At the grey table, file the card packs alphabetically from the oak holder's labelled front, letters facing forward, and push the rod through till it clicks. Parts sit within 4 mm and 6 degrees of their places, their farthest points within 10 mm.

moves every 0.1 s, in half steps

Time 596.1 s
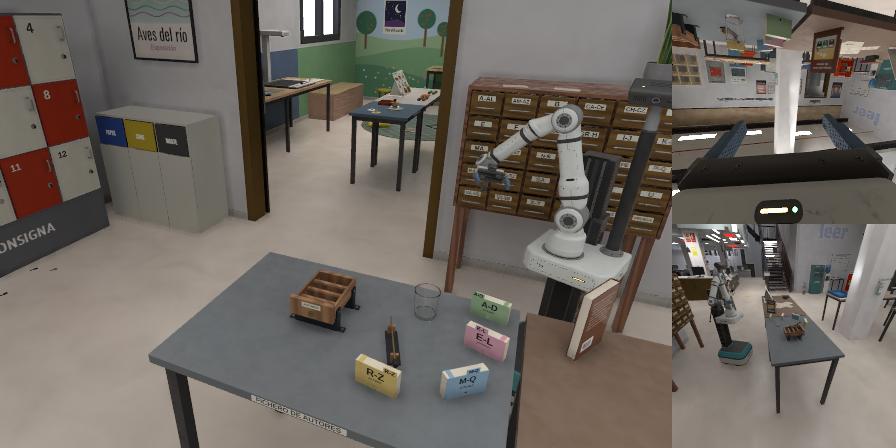C526 R660657667484507402598513485110e726593682

hold
B497500495
B488500482
B476501462
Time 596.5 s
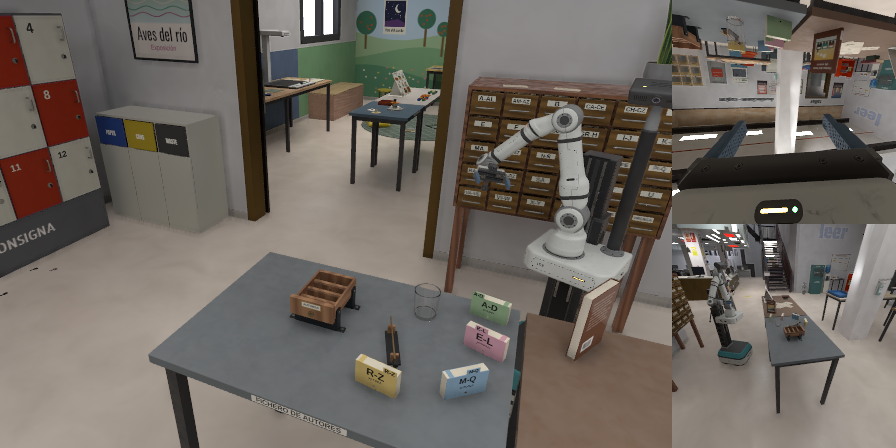C526 R662657670482507402598513483110e727593684

R505498506 B466501442
B459502426
B455503412
B454504407
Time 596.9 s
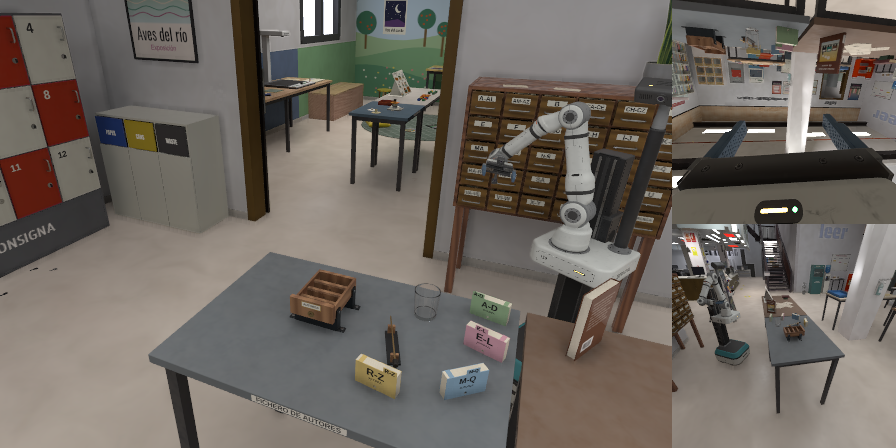C526 R676657696469507405594513470110e741593698

R502500501 B459503409
B466505418
B475507439
R504498495 B487507465
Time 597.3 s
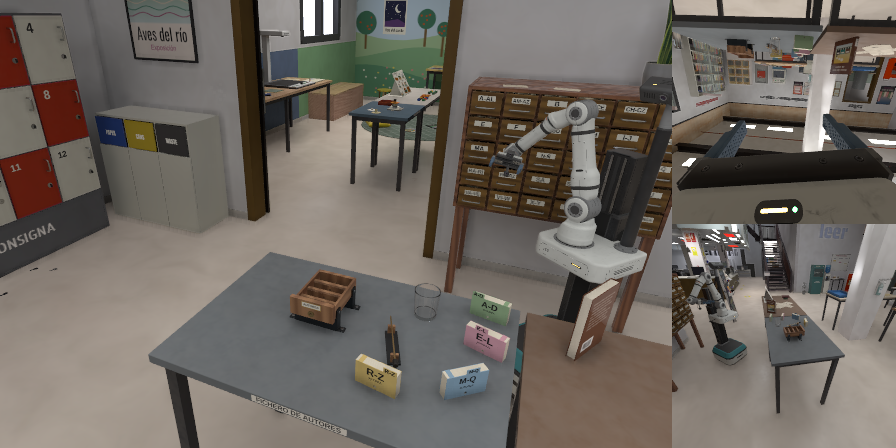C526 R690657722452507413587513453110e755593713

R495502496
R493500492
hold
hold
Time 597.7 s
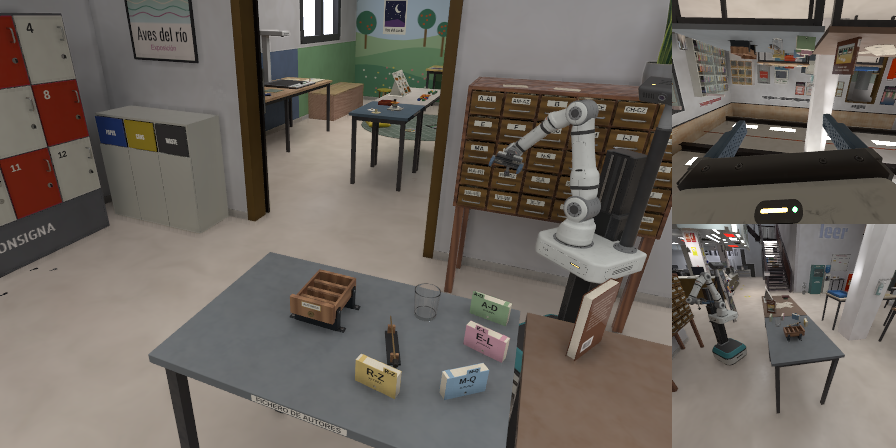C526 R689657722451507413587513452110e756593714

hold
hold
hold
B500500500
B502500497
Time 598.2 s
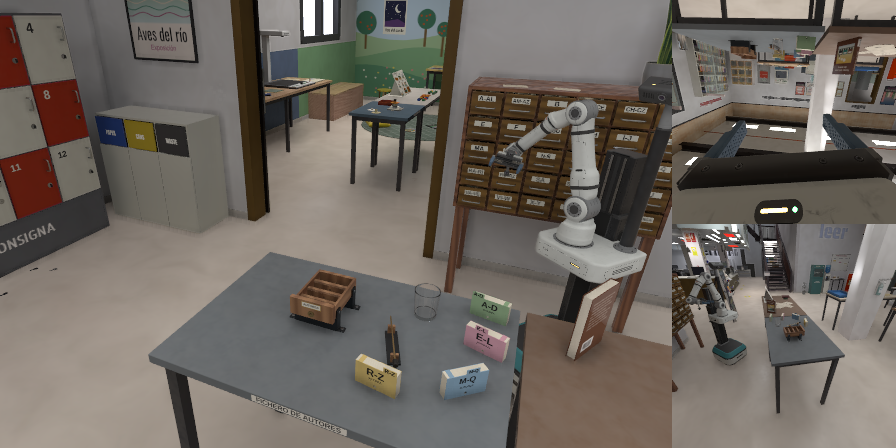C526 R689657722451507413587513452110e756593714

B508500489
B515500477
B523499461
B530498443
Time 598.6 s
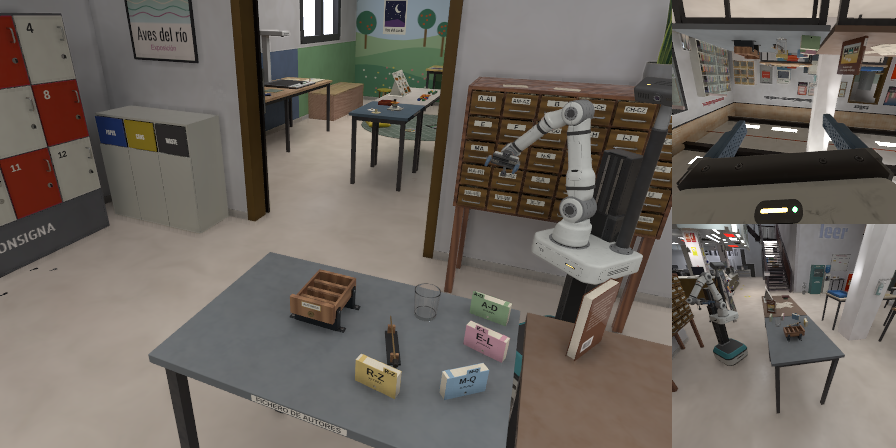C526 R683657722449507414586513450110e751593712

R499500502 B537497426
B542496412
R500500503 B548494400
B553493391
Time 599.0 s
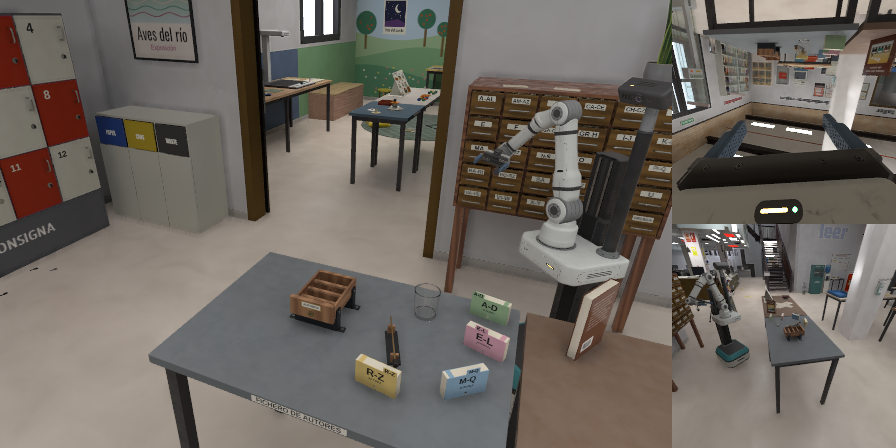C526 R672657731436507423577513438110e737593710

B557491384
B558492382
R501500498500502500500 B559490379
R502500501 B561487379
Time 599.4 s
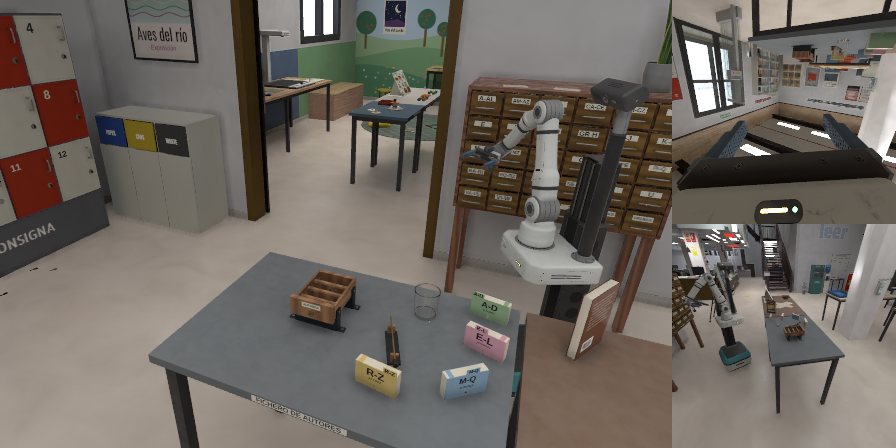C526 R660657749419507441559513420110e719593712

B559488385
B555491394
B554486404
B551486419
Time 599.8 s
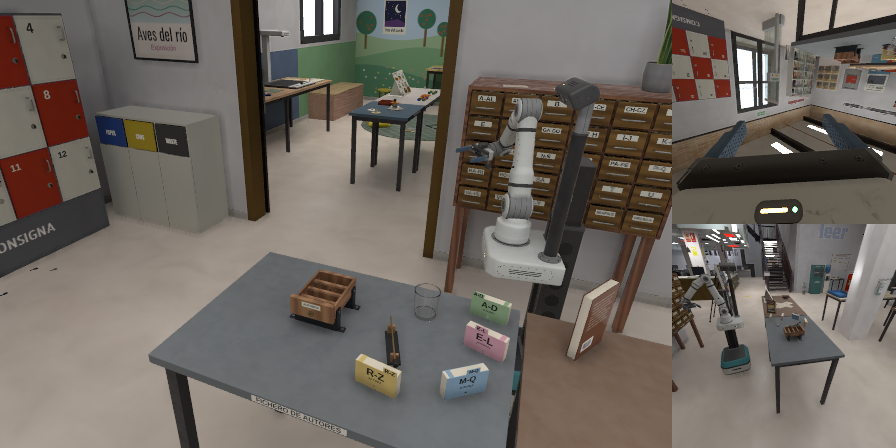C526 R654657771407507465535512407110e702593719

R498502503500498500500 B543492434
B538488450
R497502508 B532487464
B523489472
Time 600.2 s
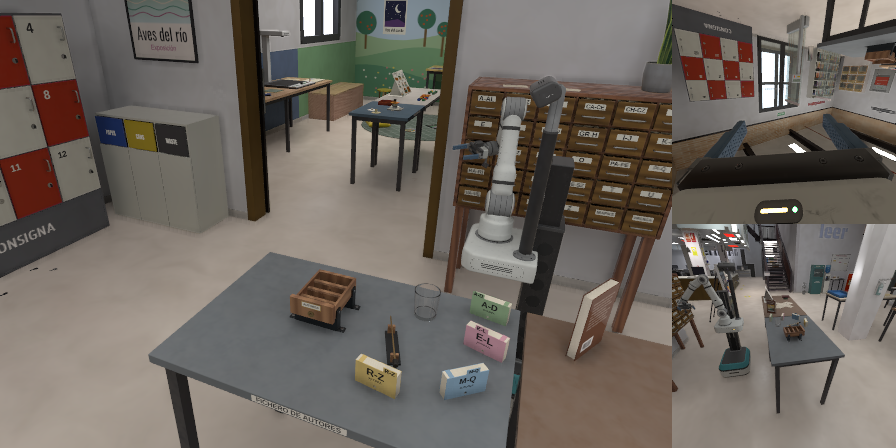C526 R653657783402507480520513403110e691593725

R503496487 B516487484
R498502499 B509486495
hold
hold
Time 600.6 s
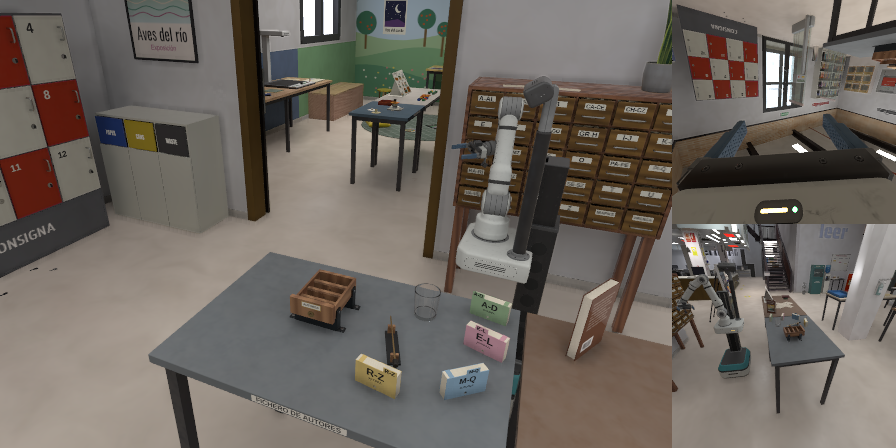C526 R652657784402507483518513403110e688593727

hold
hold
hold
hold
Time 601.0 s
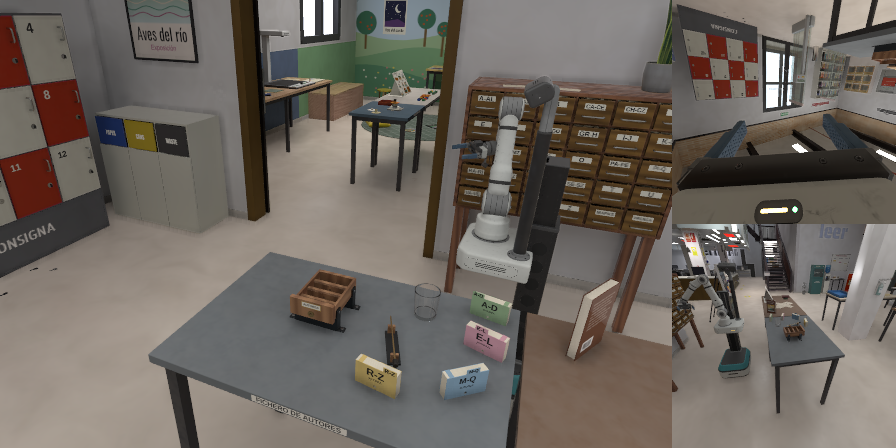C526 R652657784402507483518513403110e688593727

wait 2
B500500500
B502500503
B505500509
B509500518
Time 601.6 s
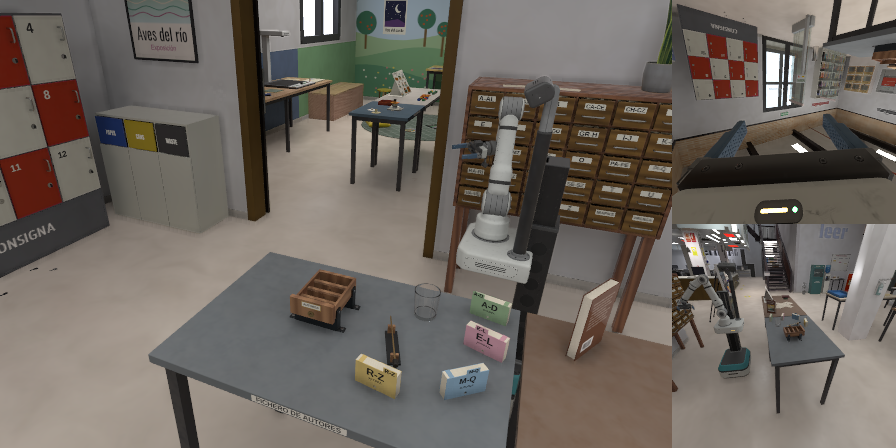C526 R651657784402507483518513403110e687593727

B513500530
R497500500 B518500541
B522501553
B525501565
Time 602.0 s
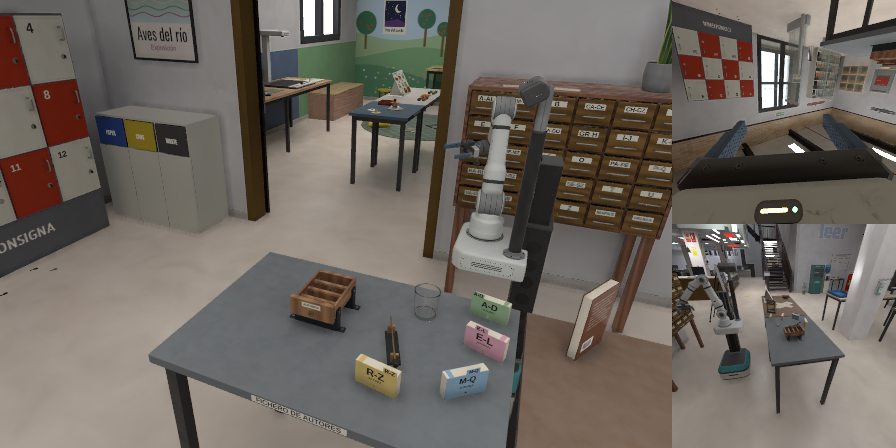C526 R640657785403507477523513404110e679593729

R498500499 B528502576
R498500499 B532503586
B535504595
B538504602
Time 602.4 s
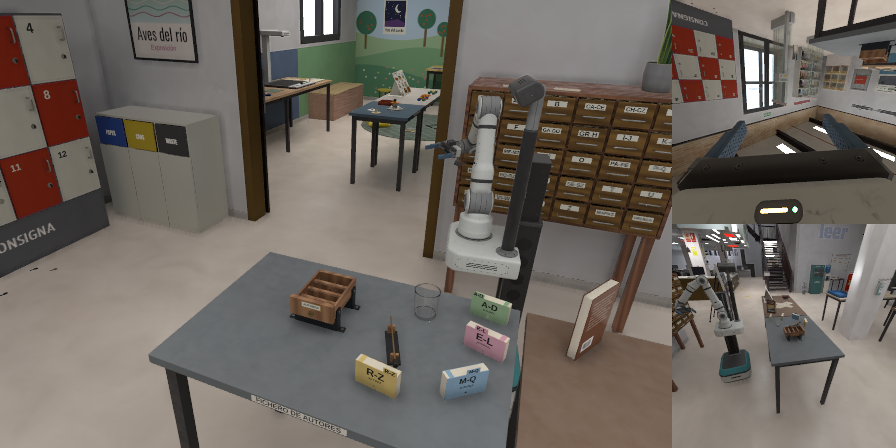C526 R616657781407507464537513408110e663593731

R500500500 B540504610
R500500500500498500500 B544506616
B544506621
R502500501 B545507626
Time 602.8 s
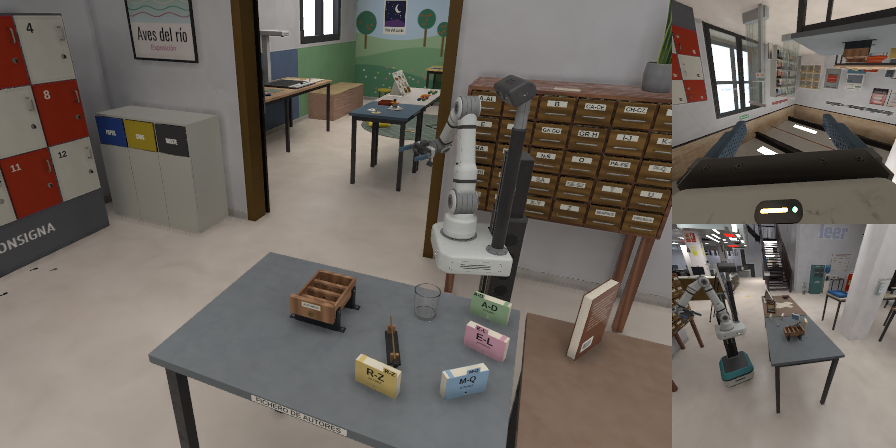C526 R584657769417507445556513418110e640593731

B548510627
B549509622
B547507620
B551512617
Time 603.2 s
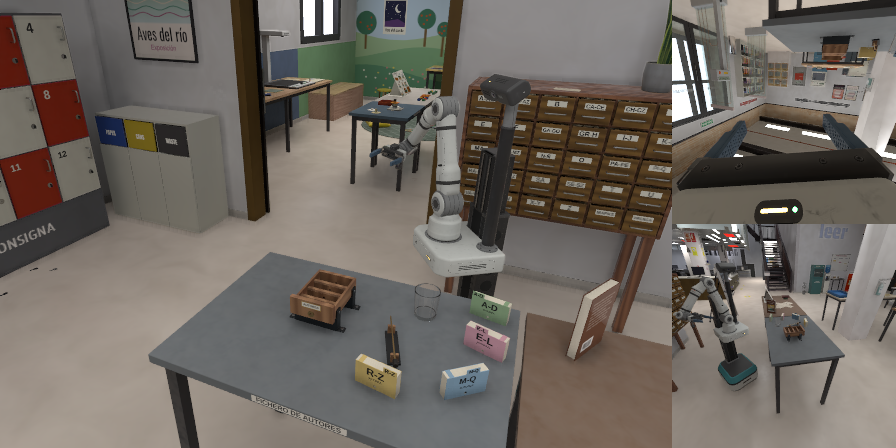C526 R550657746436506424576513437110e614593723

B550510610
B547505602
B548511598
B547511589
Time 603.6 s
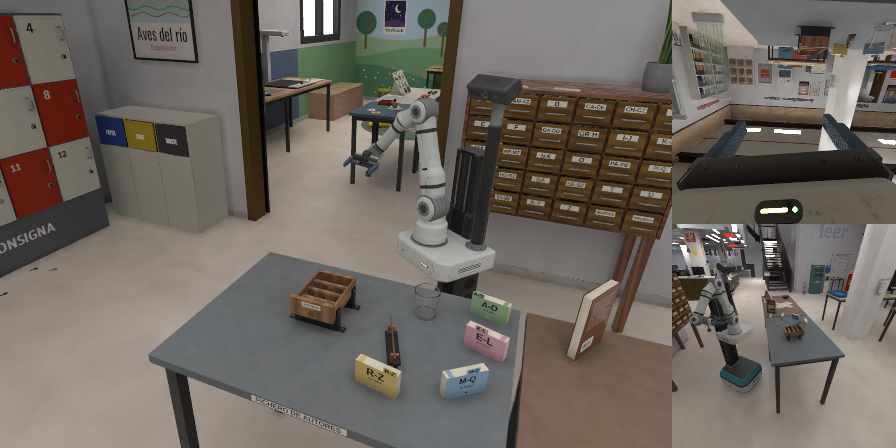C526 R522657709461507408591513462110e589593707

B543505581
B543510576
B542511567
R502500491 B537506559
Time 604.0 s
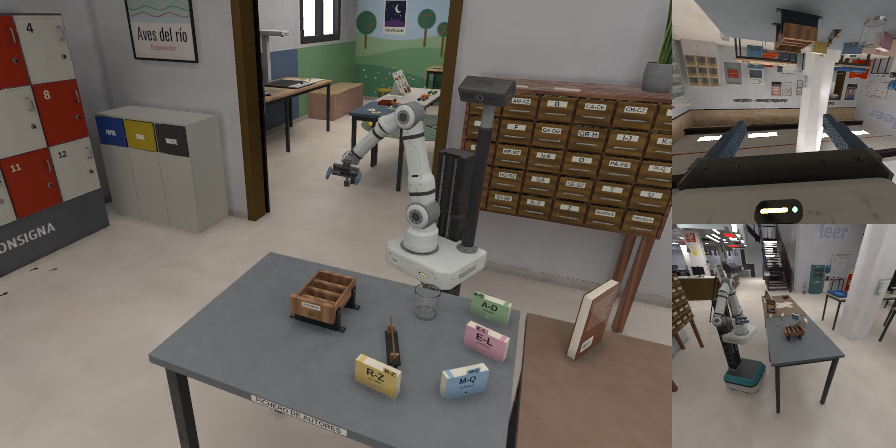C526 R507657672484508402598514485110e573593689

R499500524497502500500 B535509556
B531510553
B525507550
B523509543
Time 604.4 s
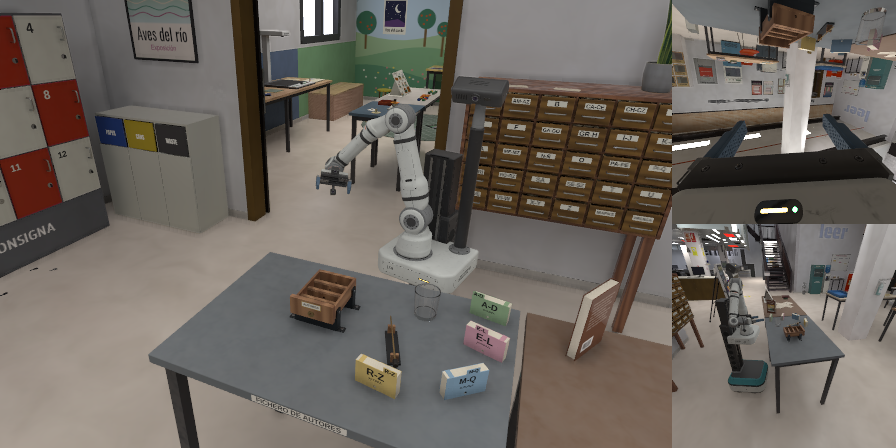C526 R499657649500507400599513501110e562593674

B520511534
B515509528
B511510523
B508511516
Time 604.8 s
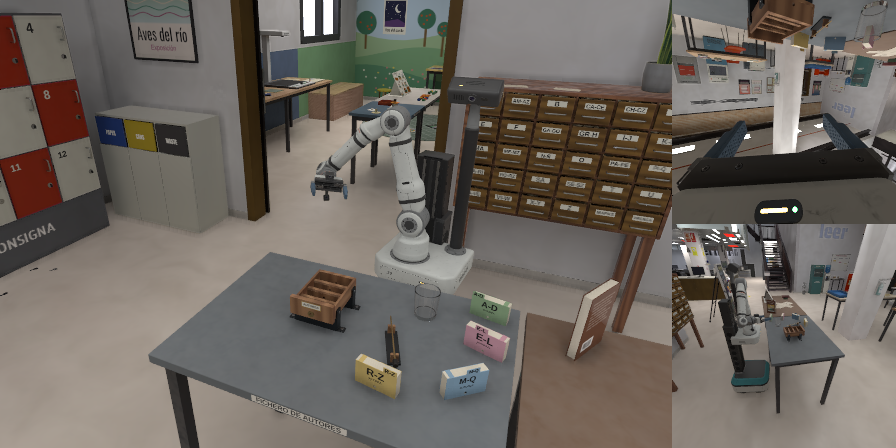C526 R497657634509506401599513509110e557593664

R501500496 B504510512
hold
hold
hold
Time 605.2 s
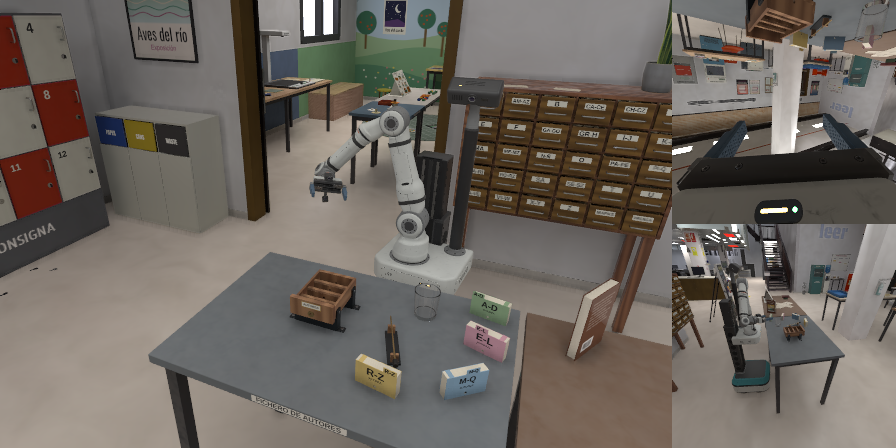C526 R497657632510507401599514511110e557593663

hold
hold
hold
R500500500
hold
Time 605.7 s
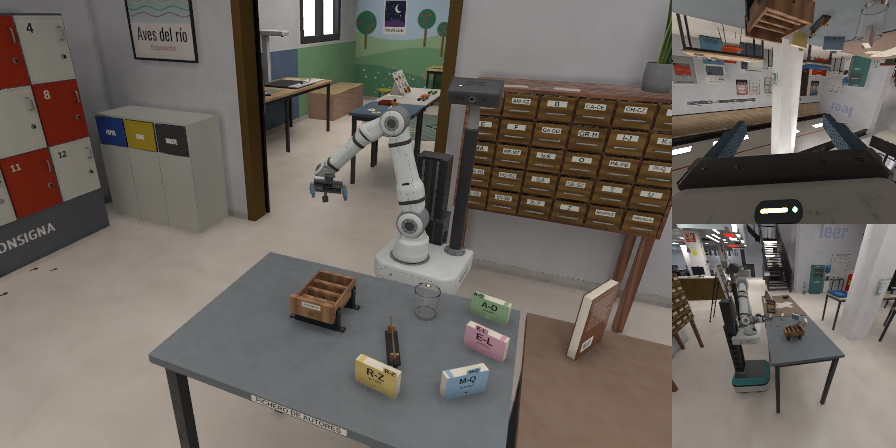C526 R497657632510507401598513511110e557593663

hold
hold
R501504488502496504460 B500500500
R505510471505490509460
R508518443510482520460
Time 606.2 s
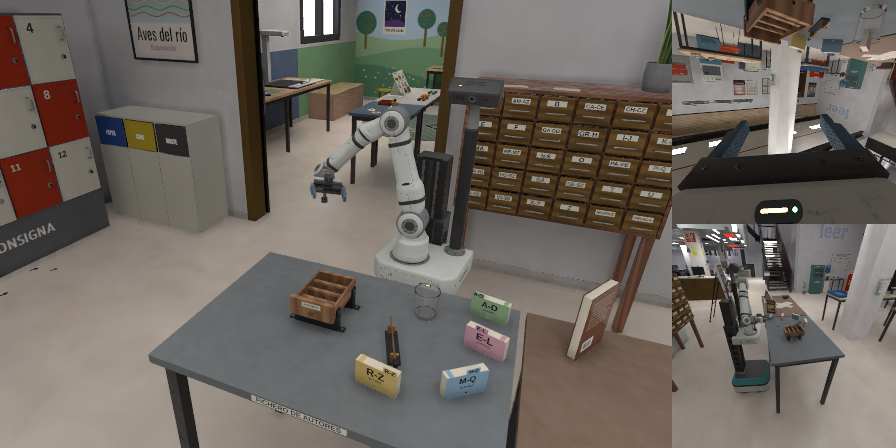C526 R497658629513509401598516514099e556593662

R515524421512474530460
R524528407513468535460
R531532400512464540464
R540532402511462541500
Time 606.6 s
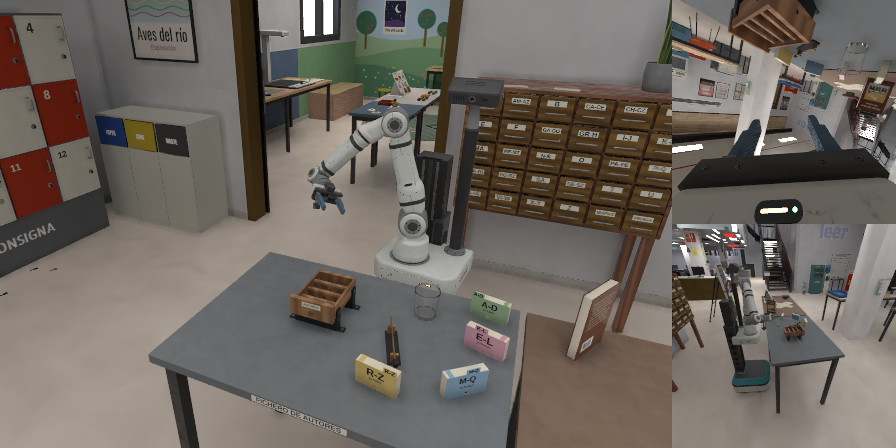C526 R502664611530522407586536537063e556592656

R545530406510462543500
R550530412507460543500
R555528416504460544500
R558526421500460543500
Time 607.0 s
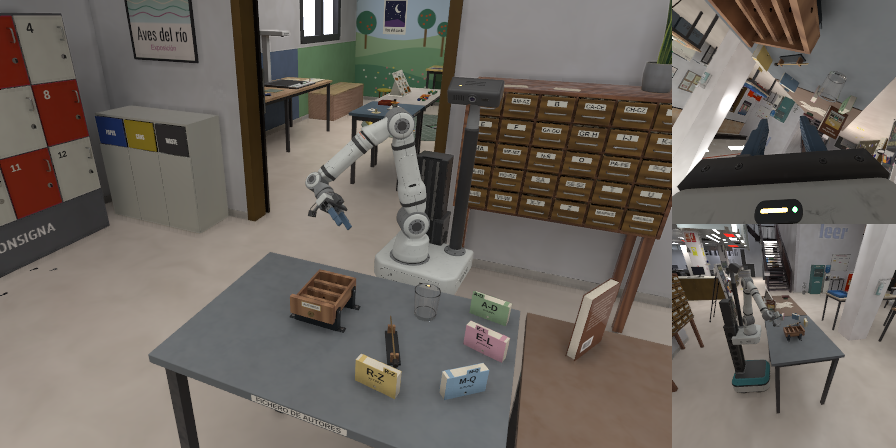C526 R512670592546539420557556560045e559592650

R562524426498458542500
R565524432497458540500
R566522434494458541500
R569520440491458541500
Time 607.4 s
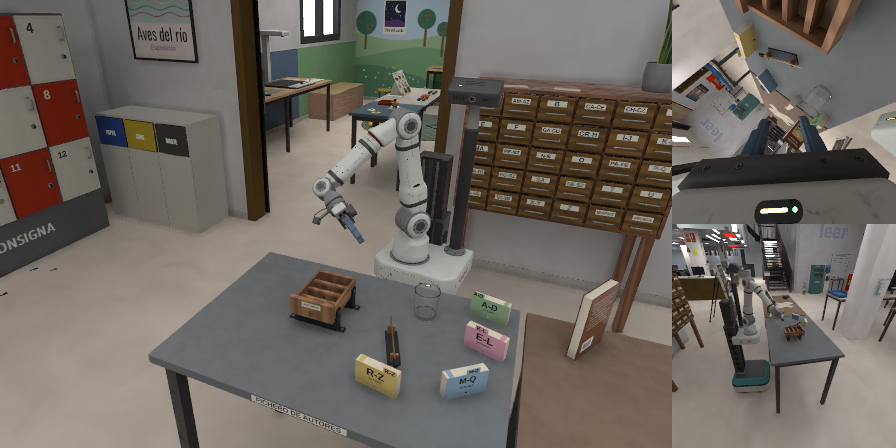C526 R526675578555552434518570569045e564591646

R571520444490458540500
R573518448489456537500
R575518452489456537500
R576516457485456536500
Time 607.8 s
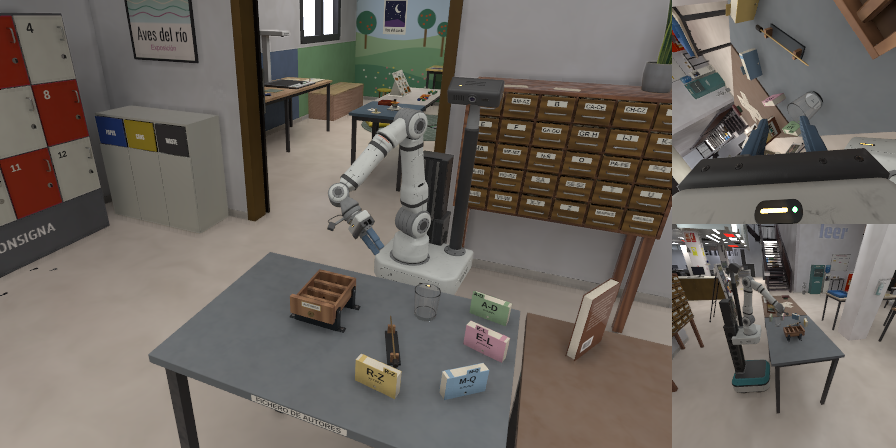C526 R541679567557563447477574563045e569591645

R578516461483456535500
R578514464483456532500
R580512465483456532500
R580512471480456533500
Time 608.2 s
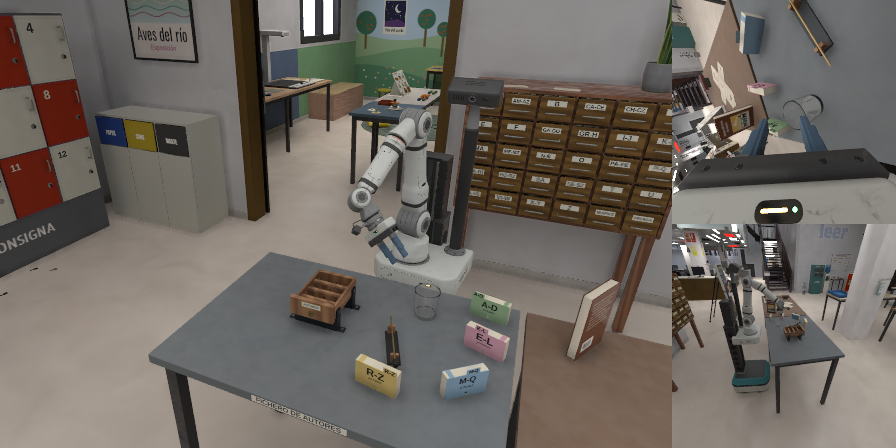C526 R557682559556571458442571541045e573590645

R582512475478454531500
R584512479478454529500
R584512479476454527500
R585510485476456527500
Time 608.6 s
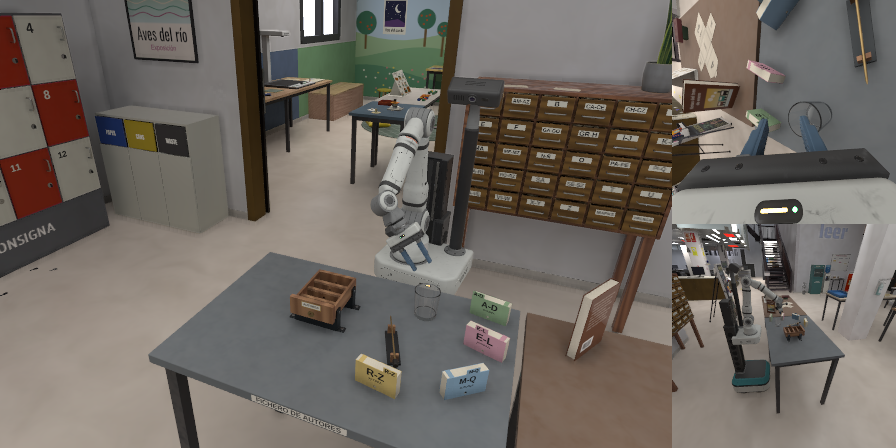C526 R575685554553577464420559507045e577590646

R585510487475456526500
R587510491473454525500
R590512494475454523500
R591514497475454523500
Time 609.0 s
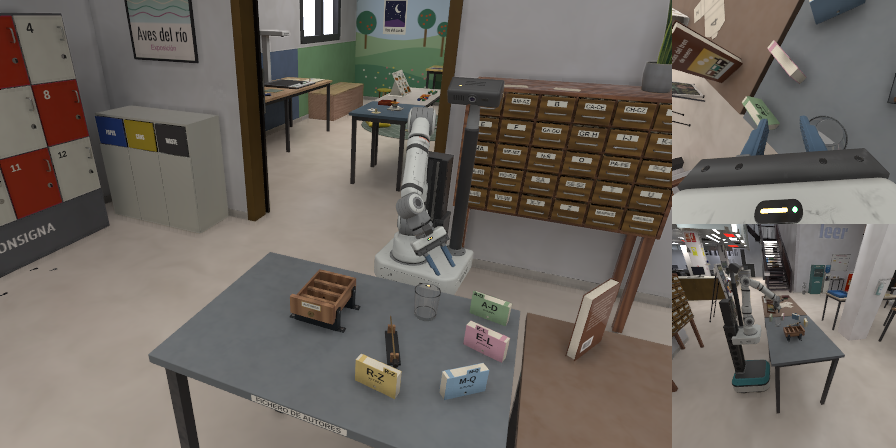C526 R593688552550580467414541469045e579590648

R592516502473454522500
R592520505471454521500
R595524508471454521500
R592534508474456520500
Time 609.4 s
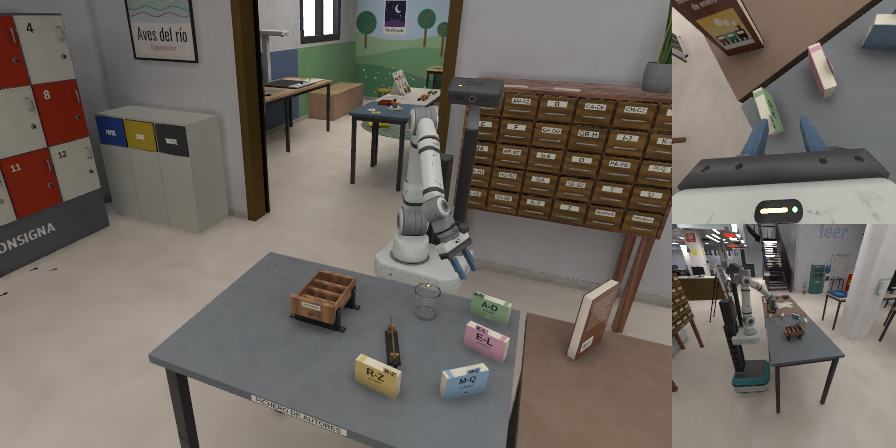C526 R612692553548581467425518436045e580590648

R585544510477462517500
R565548507483472512500
R545546504490484510500
R524538501495492506500
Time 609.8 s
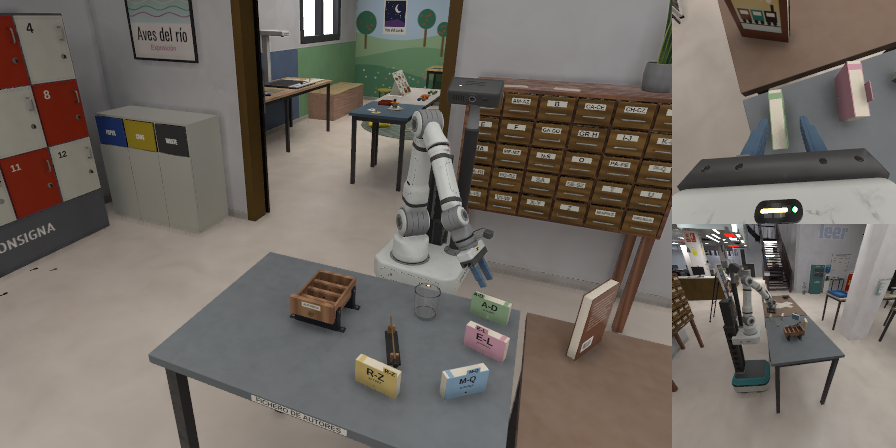C526 R627701555546582466440501420045e583590641

R513528500499496504500
R504516498
R501508498
R500504500500502500500
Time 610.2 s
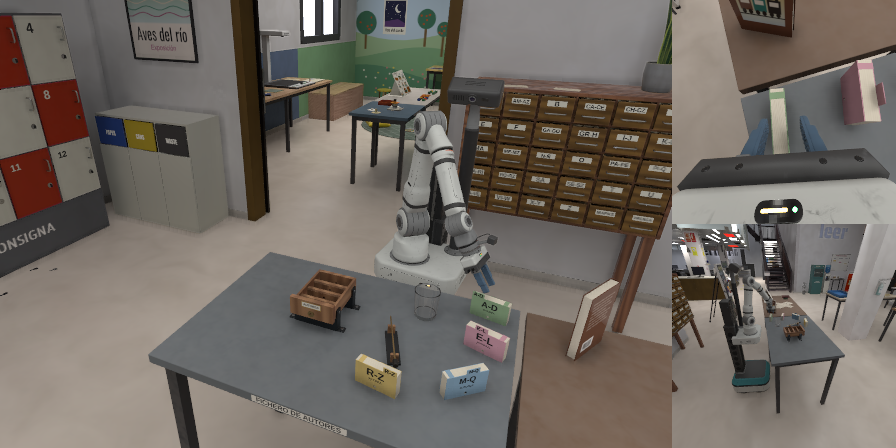C526 R628705555545583467441500419045e584591638

R500504500
hold
hold
hold
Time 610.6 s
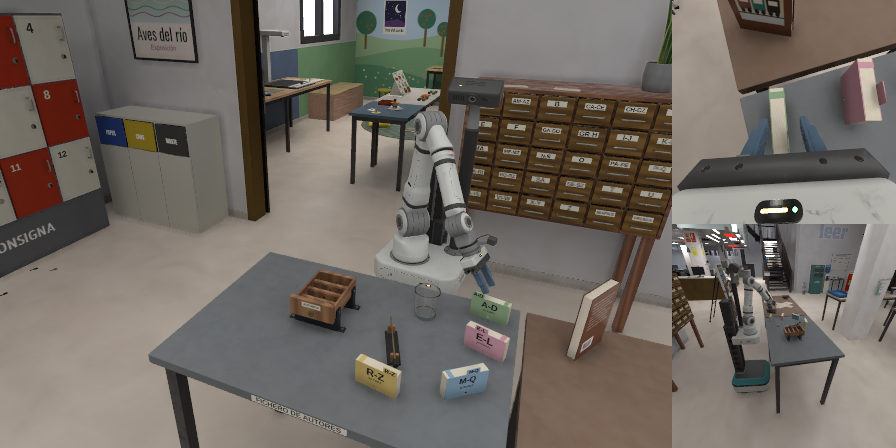C526 R628706555545583467441500420045e584591637

R509496502500500500497
R519498502500498500496
R520520503
R514546501
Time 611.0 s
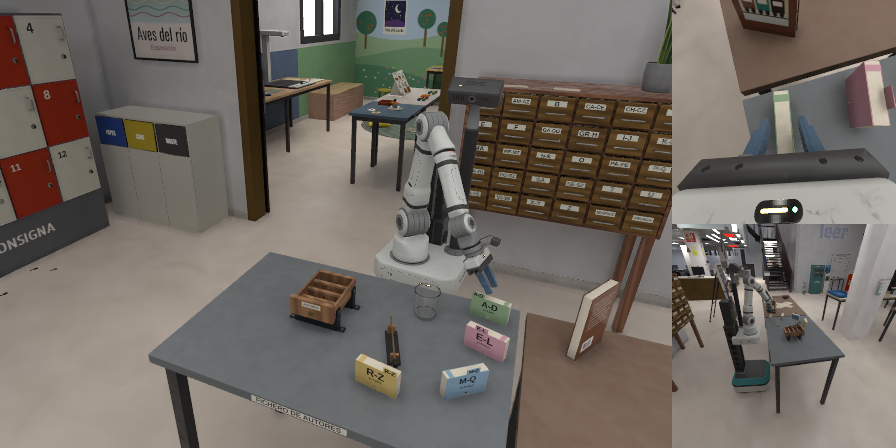C526 R631708555545583467441499419041e585591636

R508556499502498501497
R503548500
R500534500500500500497
R499520502
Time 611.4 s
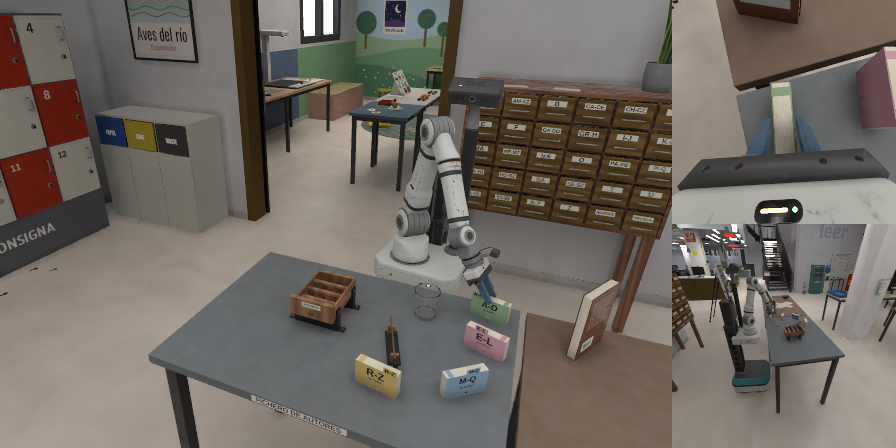C526 R632717555545583468442500419035e588593627

R500510500500500500497
hold
R500500500500500500497
hold
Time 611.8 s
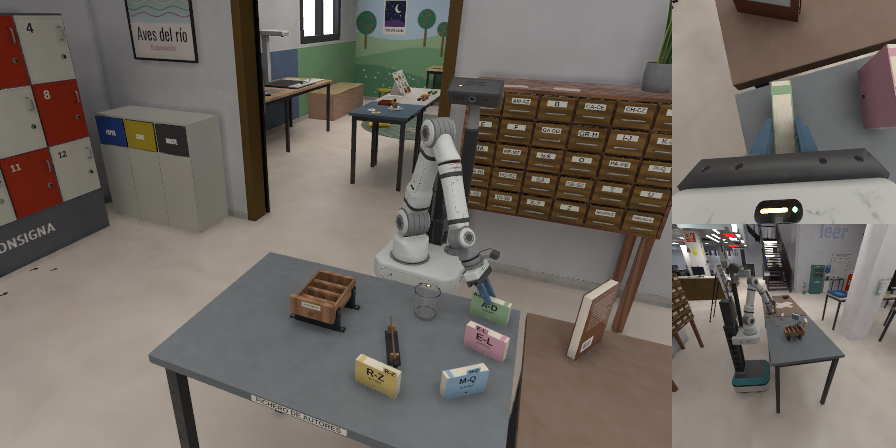C526 R632718555545583468442500419030e589594626

R500496500500500500497
R500486500
R497470500
R493448500
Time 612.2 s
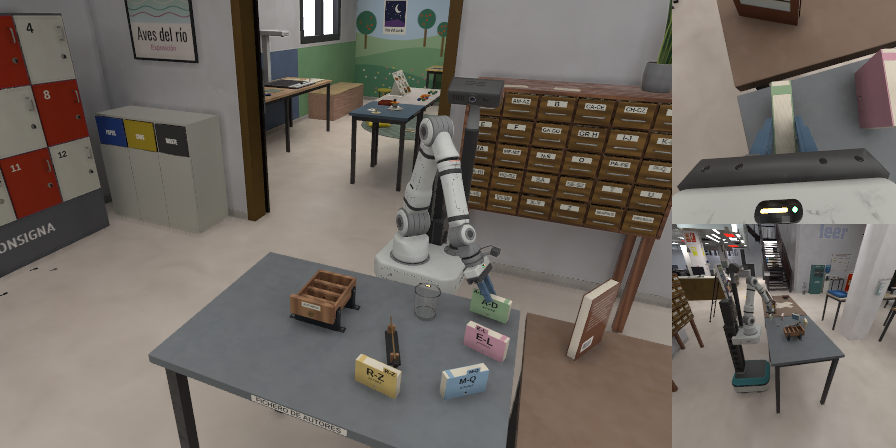C526 R632714555545584468442500419029e588593628

R484428501
R467414497498498499500
R448408498
R431414495500498500500
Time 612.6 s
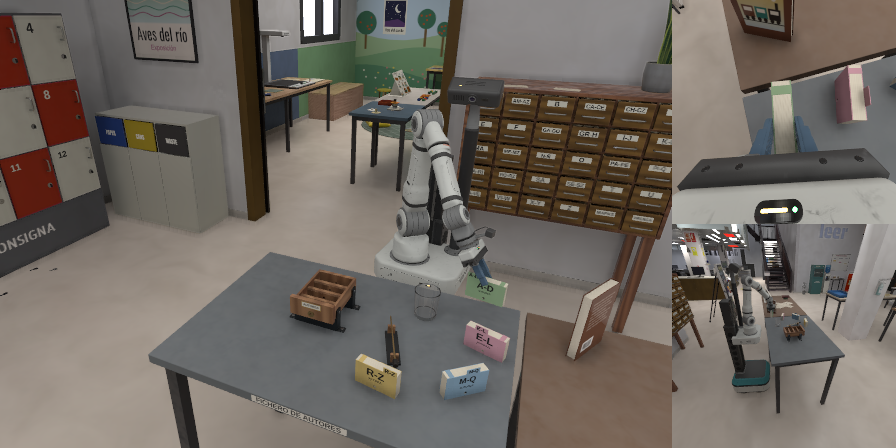C526 R624697555546583468443500418029e582590642

R418422495502496501500
R408434492
R400442492500496500500
R398452492500496500500
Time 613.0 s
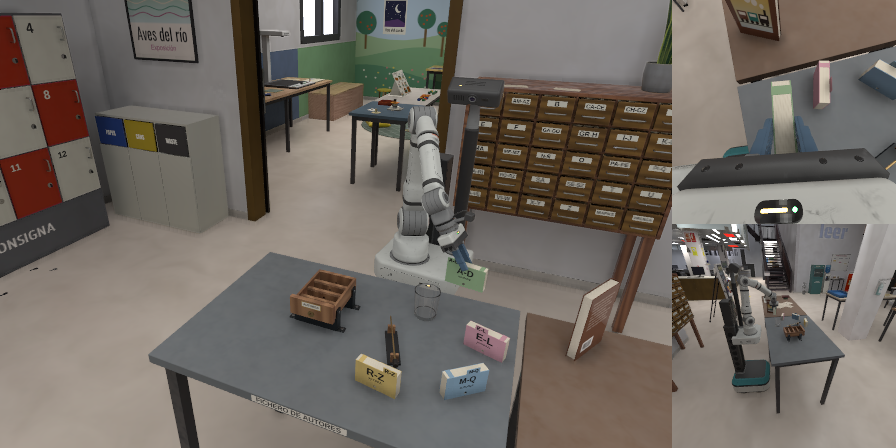C526 R605683553546583470445500416029e580590652

R393460491500496500500
R392468490500494500500
R389472490
R389478490499494502500
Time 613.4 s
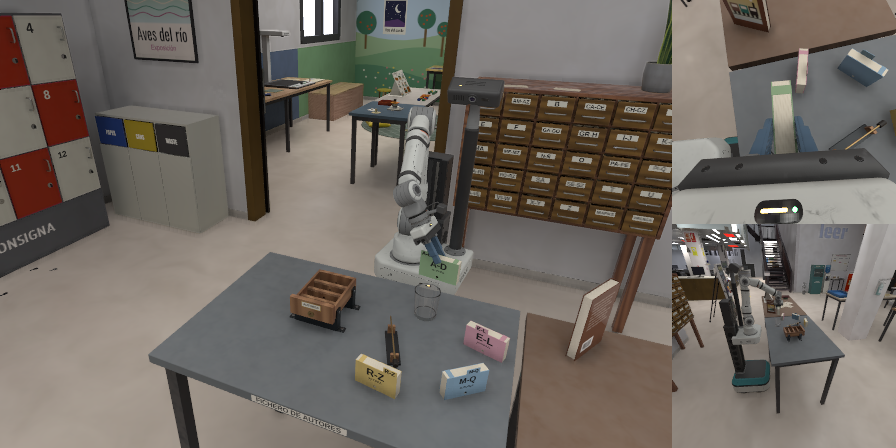C526 R582677551547584472448500415029e579590650

R389482490497494500500
R386488491498494499500
R386490491500494500500
R386492491500494500500
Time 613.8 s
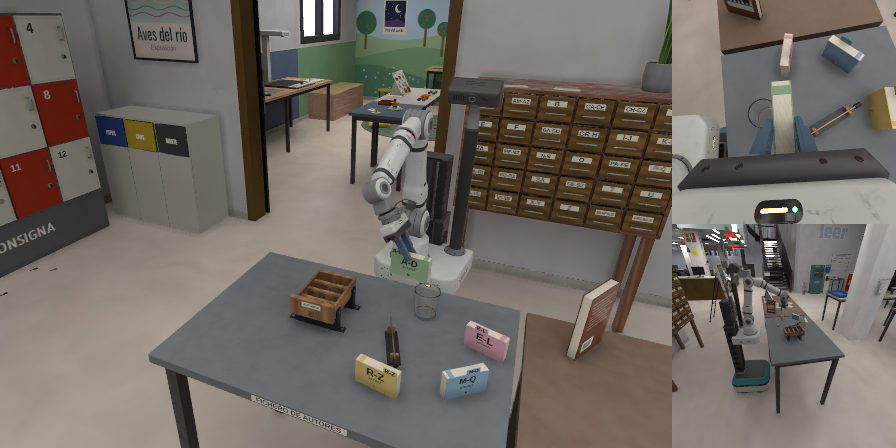C526 R559674550548584473452500412029e574590642

R387496489500494500500
R386500488
R386502488500496500500
R386504491500494500500
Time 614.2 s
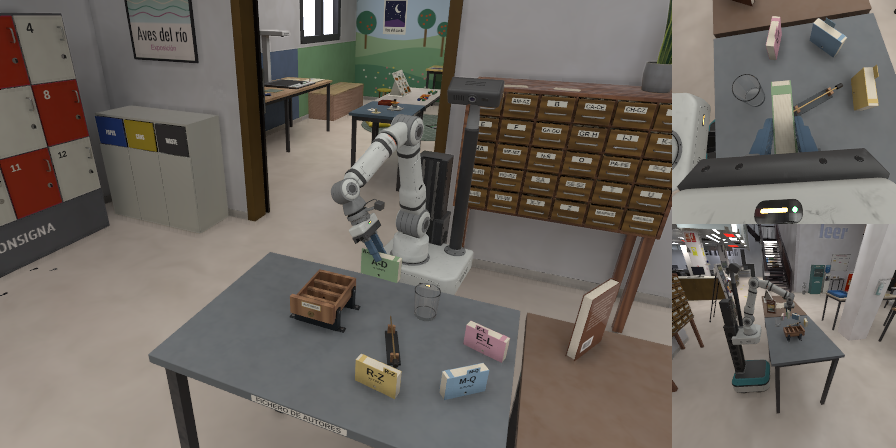C526 R535674547549584476455501411029e563593632

R386508491498494499500
R386512491497496500500
R388514492499496502500
R389518490500496500500
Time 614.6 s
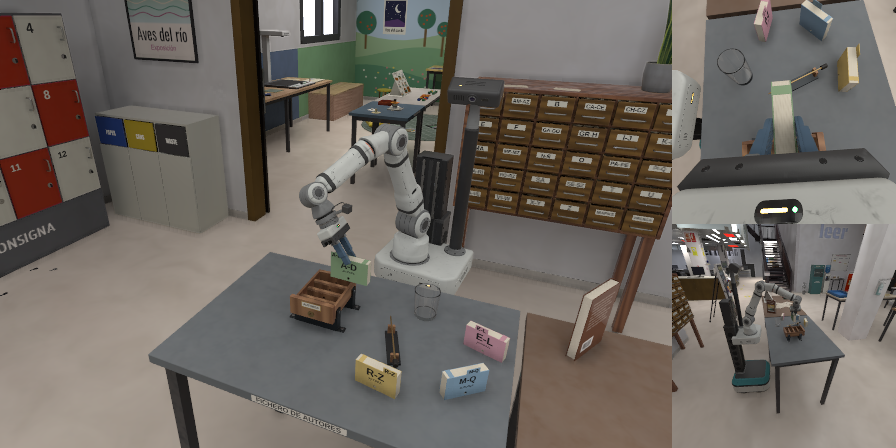C526 R512676546550583477458500409029e548600622

R392522490500496500500
R400526492
R414526494499498502500
R435526496
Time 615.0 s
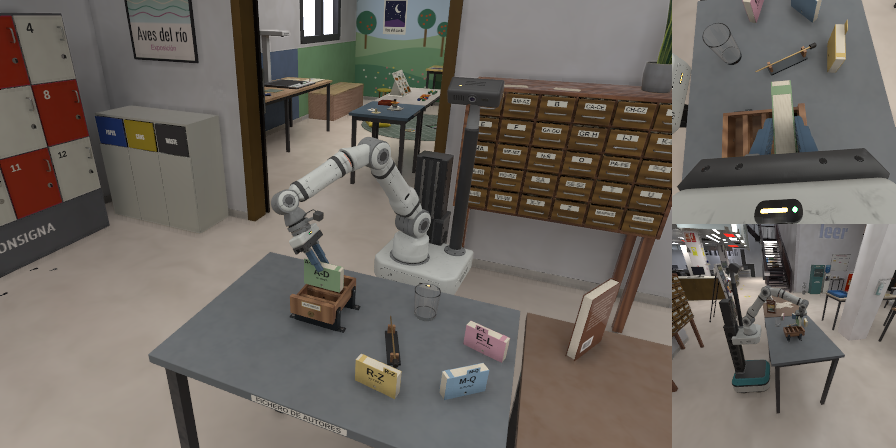C526 R492682544550584478460500408029e533610615

R454524495
R474518498500500500500
R487512500
R494508501
